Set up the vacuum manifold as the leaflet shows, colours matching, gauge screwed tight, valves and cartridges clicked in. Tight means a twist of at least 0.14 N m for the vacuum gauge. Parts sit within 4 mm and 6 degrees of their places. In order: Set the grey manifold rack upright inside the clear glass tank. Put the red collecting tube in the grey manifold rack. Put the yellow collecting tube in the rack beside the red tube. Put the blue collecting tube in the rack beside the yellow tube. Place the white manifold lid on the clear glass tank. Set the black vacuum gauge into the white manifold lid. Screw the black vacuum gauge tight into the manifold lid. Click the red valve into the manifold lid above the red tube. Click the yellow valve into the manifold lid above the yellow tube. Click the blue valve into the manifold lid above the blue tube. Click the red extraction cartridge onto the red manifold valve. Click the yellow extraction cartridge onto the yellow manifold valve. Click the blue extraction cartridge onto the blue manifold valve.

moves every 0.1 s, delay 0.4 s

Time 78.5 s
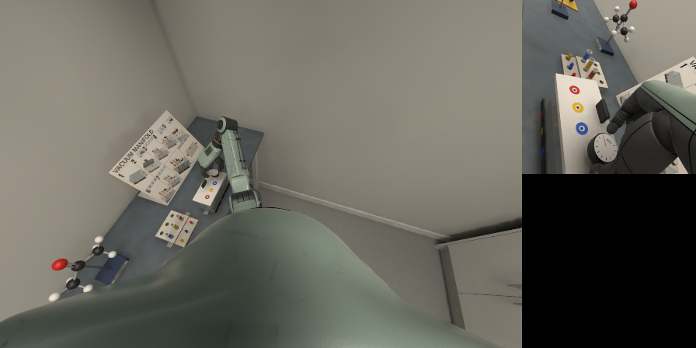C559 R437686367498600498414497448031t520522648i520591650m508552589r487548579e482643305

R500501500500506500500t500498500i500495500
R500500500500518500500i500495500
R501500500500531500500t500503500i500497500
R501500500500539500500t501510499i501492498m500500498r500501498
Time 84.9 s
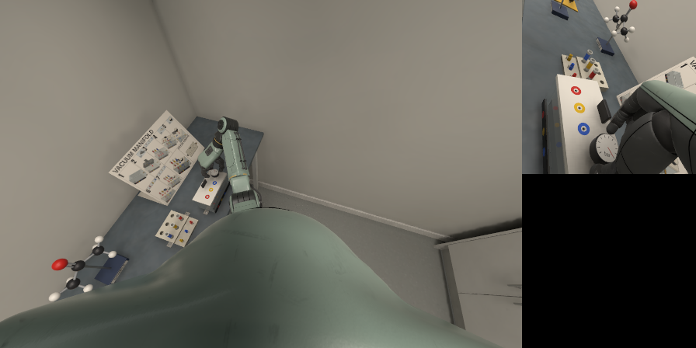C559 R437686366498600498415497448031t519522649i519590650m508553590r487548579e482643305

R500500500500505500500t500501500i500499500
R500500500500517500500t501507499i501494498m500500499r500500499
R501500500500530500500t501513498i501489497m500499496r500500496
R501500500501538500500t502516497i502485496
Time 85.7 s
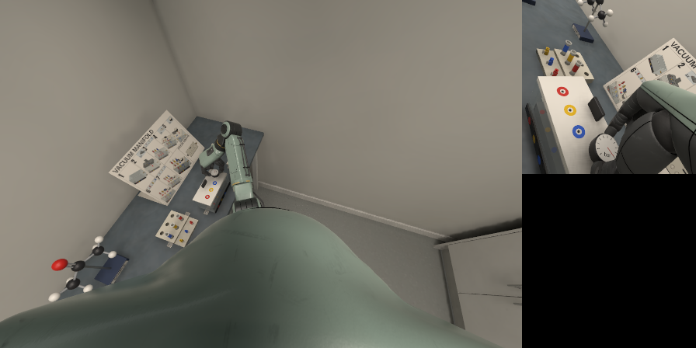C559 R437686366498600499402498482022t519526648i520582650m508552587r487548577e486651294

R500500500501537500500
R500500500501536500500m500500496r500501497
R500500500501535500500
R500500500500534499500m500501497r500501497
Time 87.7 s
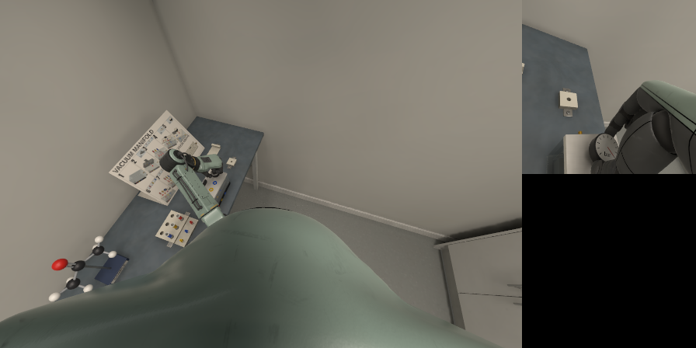C559 R438686367502600502586497551022t519527648i520582650m508554576r486551567e466651283

R500500499500498500500t499500500i500500501
R500500500t500499500i500501500
R500500500500497500500
R500500500500484500500t500499500i500500499
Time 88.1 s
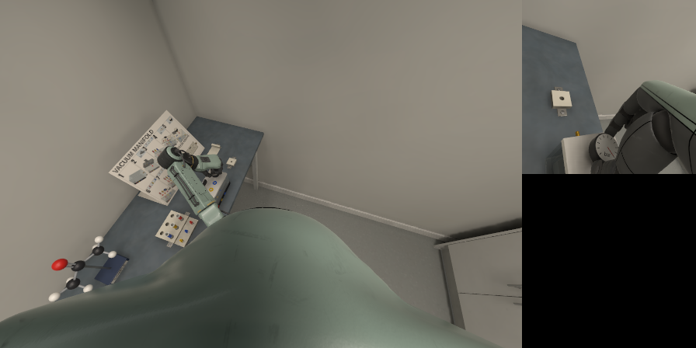C559 R438686367502600501587498549022t519526648i520582650m508554576r486551567e465651283

R500500500500470500500t500498500i500501500
R501500500500463500500t500495500i500505500m500500501r500499501
R500500500500460501500t500497500i500507500m500499506r500498506
R500500500500460501500i499505500m500498509r500498509
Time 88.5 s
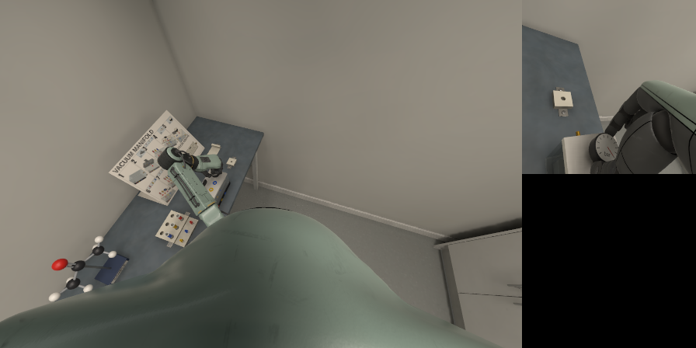C559 R438686367502600501584498555025t520525649i520584650m508554576r486551567e468653281

R500500500501462500500m500498509r500499509
R500500501501464501500m500500507r500499506
R500500500500465501500
R500500500500465501500m500500503r500500502
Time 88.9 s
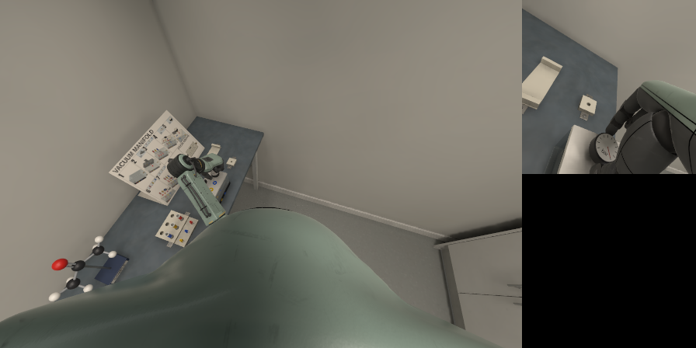C559 R438686367501600501541499591031t519521649i520590650m508553580r487549571e478659271

R500500500500466501500
R500499501500467501500
R500500501500467501500
R500500500500466501500
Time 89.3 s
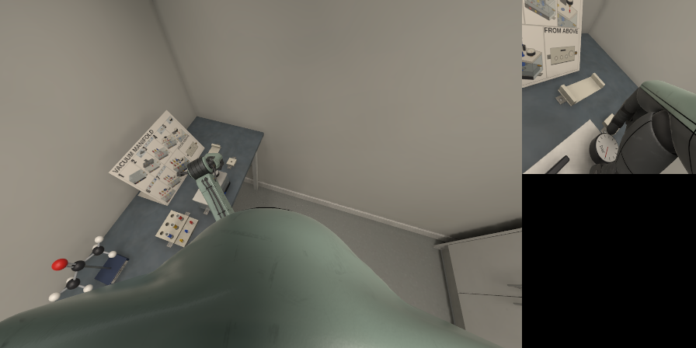C559 R437686367501600502488499599031t519521649i519591650m508553588r487548579e485661267

R500500500500466501500
R500500500500465501500
R500500500499463500500
R500500500499461500500
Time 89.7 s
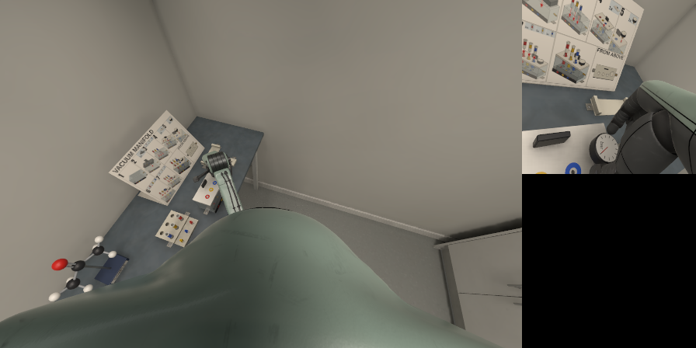C559 R437686367499600502440498580031t519521649i519591650m508552590r487549580e488660271

R500500501499460500500
R500500500499457500500
R500500500499456500500
R500499500499458500500
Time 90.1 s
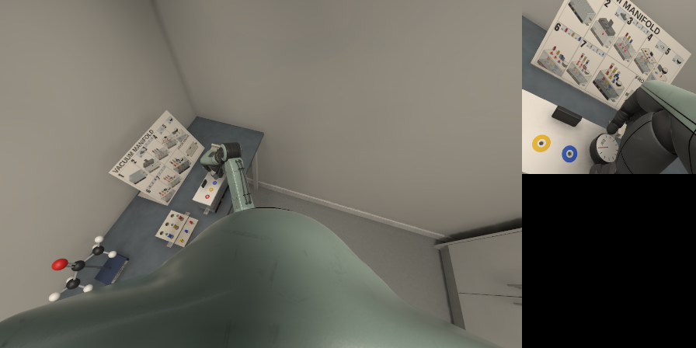C559 R437686367498600501407498537031t519521649i519591650m508552590r487549580e488656283

R500499499499463500500
R500499499499477500500
R500499500499492499500
hold
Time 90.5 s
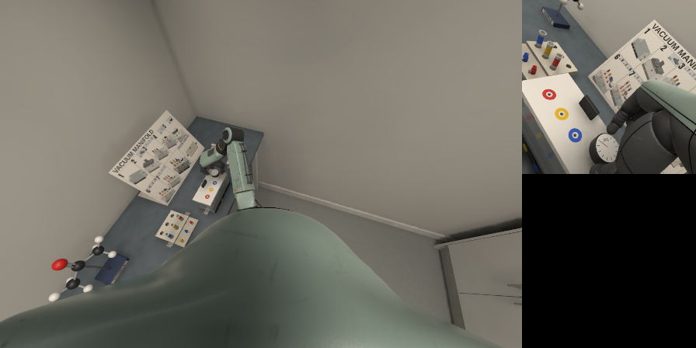C559 R437686367497600500403498474031t519521649i519591650m508552590r487549580e484647300

R501500499500500500500
hold
R500500500t500501500i500499500
R500500501500502500500t500505500i500495500
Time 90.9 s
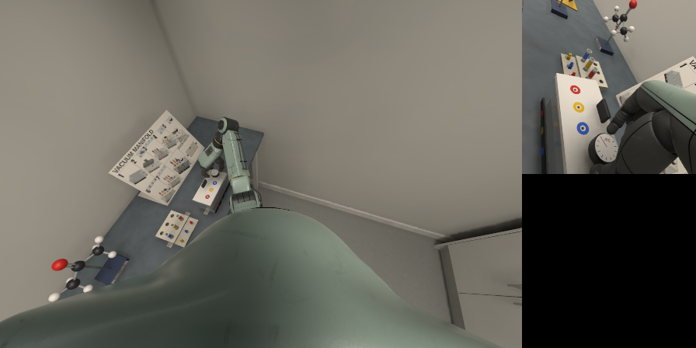C559 R437686367498600498415497448031t519521649i519591650m508552590r487549580e482643306

R500500500500504500500
R501500499500504500500t500504500i500495500
Rt500499500i500495500
R500500500500502500500i500495500
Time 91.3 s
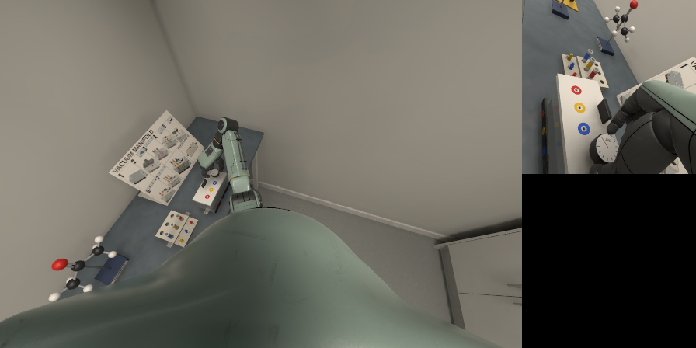C559 R437686367498600499415497448030t519522649i519590650m508552590r487549580e482643305

R500500500500505500500i501495500
R500501500500516500500t501506499i501495499m500501499r500500499
R500501501500529500500t501512499i501491498m500500497r500500496
R501500500500539500500t501516497i501487496m500499496
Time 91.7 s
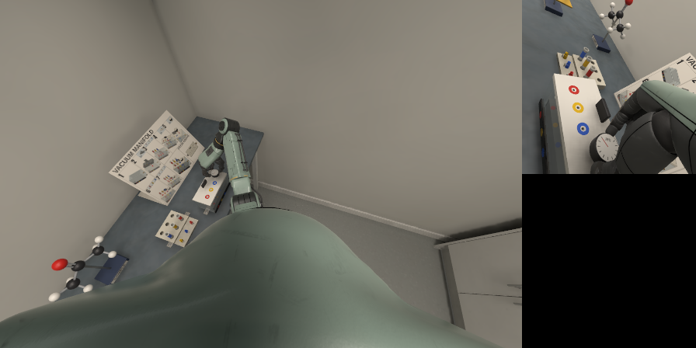C559 R437686367497600499412497452025t519524649i520584650m508552590r487549580e483644304

R500500500500543500500i501486496m500500496r500500496
R500500500500543500500i502486496m500500496r500500497
R499500500501541500500m500500496r500500497
R500500500501539500500m500500496r500501497
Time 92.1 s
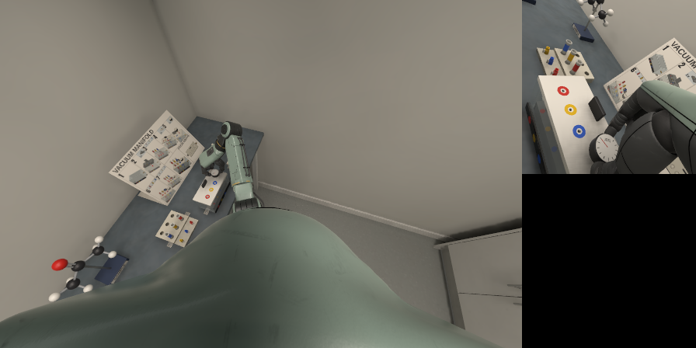C559 R437686367498600499402498482022t519526649i520582650m508552587r487549577e486651294

R500500500501537500500
R500500500501535500500t503514497m500500496r500501497
R500500500501534500500
R500500500500534499500m500501497r500501497
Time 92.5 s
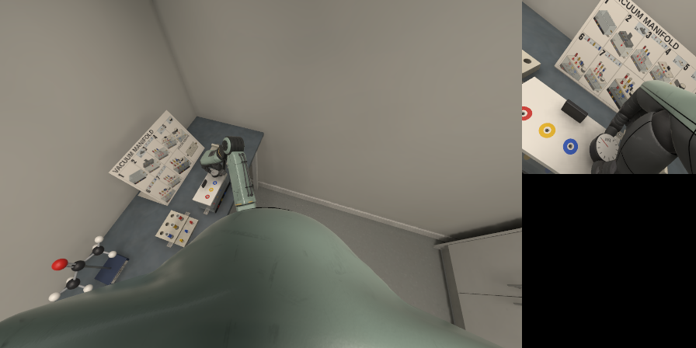C559 R437686367498600500410498544022t518526648i520581649m509552582r487549573e488658277

R500500500500534499500
R500500500501533499500
R500500500501533499500
R500500500500535500500
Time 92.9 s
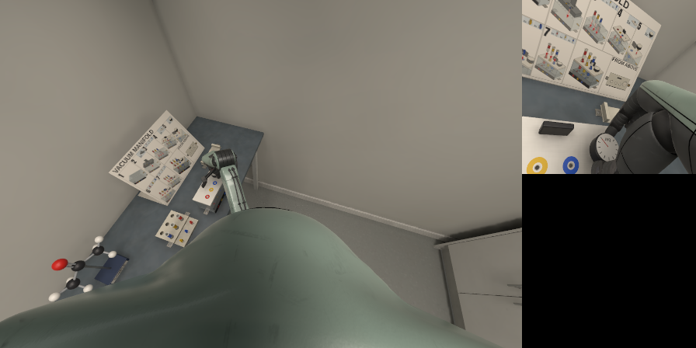C559 R437686367498600502446498584022t519526648i520582649m509552578r487550570e488661268

R499500500500536500500
R499500500500536499500t501514498m500501499r500501499
R500500500499538499500
R500500500499540499500
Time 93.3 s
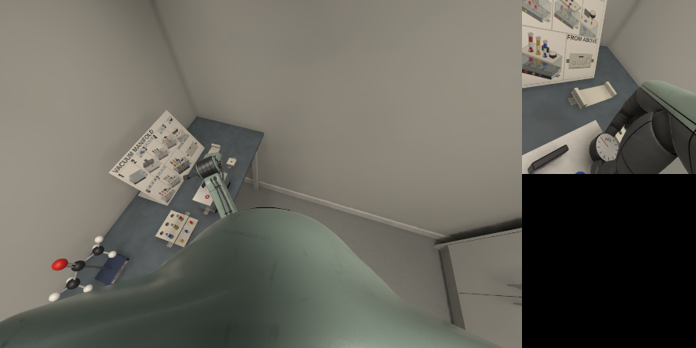C559 R438686367500600502494497600022t519526648i520582649m509553577r487551568e484661267

R500500500499540499500
R500500500499539499500
R500500500499534499500
R499499499500520499500
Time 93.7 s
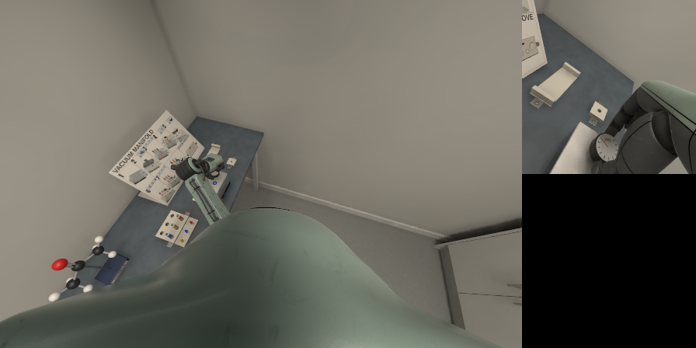C559 R438686367500600502549498587023t519526648i520582649m508554576r486552567e475657274

hold
hold
Rt503512498i502489498
R500500500t502507499i501494499
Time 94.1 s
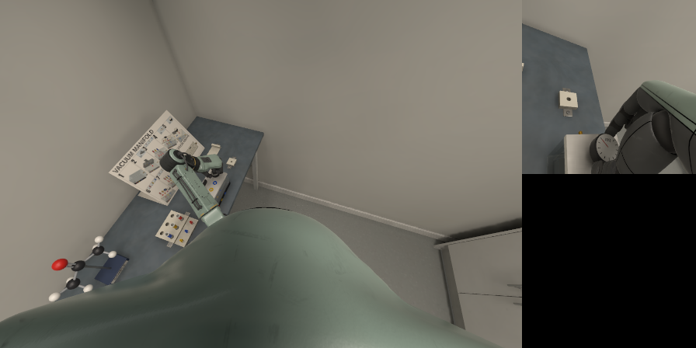C559 R438686367502600502586498550023t518526648i520582649m508554576r486552567e466651283

Rt501504499i500496499
R500500500499499500500t500501500i500498500
R501500500499498500500t499500500i500499500
Rt500499500i500500499
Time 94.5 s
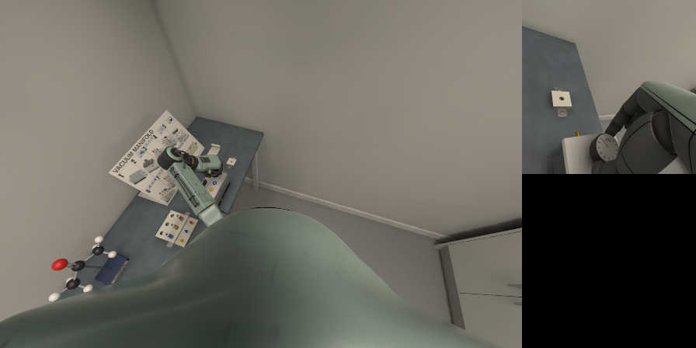C559 R438686367502600502587497549023t519526649i520582650m508554576r486552567e465651283

R500500500500496500500
R499500500500483500500t500499500i500501500
R499500500500469500500t500497500i500503501
R501500499501462500500t500496500i500505501
